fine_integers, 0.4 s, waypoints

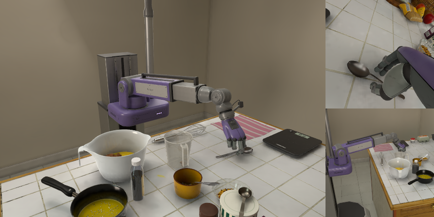R 740 123 27, -6 17 -98, 95 -29 -11, 24, tips 16 28 122, 24 67 123, 6 67 123, -9 32 78, -19 32 71. Camera 1303 -621 537, -78 52 -35, 55 83 -1
73967,12266,2710,-23965,-17523,-718,2440,1550,2776,12236,2384,6710,12271,593,6722,12303,-899,3172,7813,-1878,3219,7081

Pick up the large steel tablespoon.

73929,12253,1361,-23988,-17526,-757,2397,1539,2782,12238,2382,6715,12270,590,6717,12299,-913,3163,7760,-1781,3235,7103
